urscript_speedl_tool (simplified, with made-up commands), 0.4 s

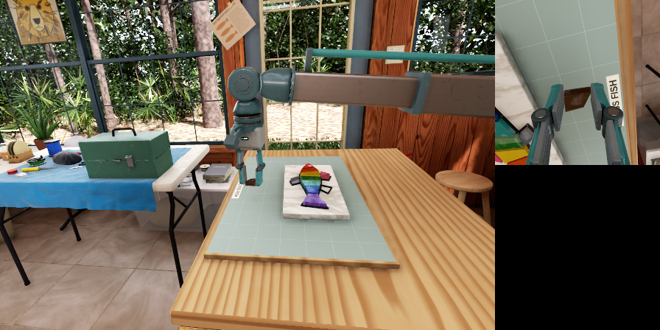R -8 268 611, 0 100 0, -94 0 34, 29. Base. Camera 346, -2 36 93, 100 6 0

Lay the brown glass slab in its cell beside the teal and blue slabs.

speedl(in_tool([-0.059, -0.265, 0.000, 0.02, 0.00, -1.74]), a=5)
rq_move(197)
set_base([0.000, 0.000, 0.000])
